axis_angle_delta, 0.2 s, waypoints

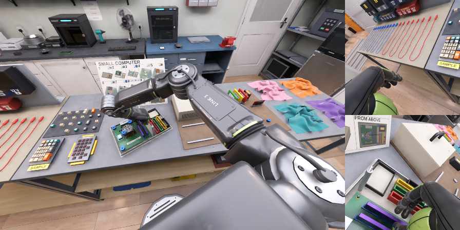R 518 -71 66, 2 5 -100, 8 -100 -5, 13, tips 15 32 125, 24 60 126, 6 60 125, -10 41 63, -21 39 57. L 349 470 220, 0 0 -100, -82 -57 1, 96, tips 15 12 123, 21 -106 124, 4 -106 125, -13 -107 122, -28 -104 102. Base. Head -28 48. Camera 92 -34 570, 59 -32 -74, -47 -88 0

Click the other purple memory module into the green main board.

right position: 0.0 0.0 0.2; rotation: -0.79 0.43 0.43 2.3; gripper: 0.3; thumb: 0.0 0.5 0.0; index: 0.0 -0.7 0.0; middle: 0.0 -0.5 0.0; ring: 0.0 0.0 0.3; little: 0.0 0.0 0.2
left position: 0.0 0.1 0.0; rotation: 0.23 -0.24 -0.94 0.6; ring: 0.0 0.0 0.0
base: 0.0 0.0 0.0
head: 0.4 0.0
